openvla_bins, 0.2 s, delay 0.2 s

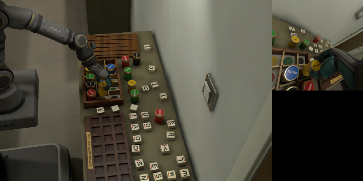R -140 -25 1406, -3 67 74, 81 45 -37, 32, tips 13 17 104, 18 62 105, 3 61 105. Base. Camera 1139, 3 -67 -74

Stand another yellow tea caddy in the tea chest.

128 128 129 128 128 128 57 128 128 128 128 128 128 128 128 128 128 128 128
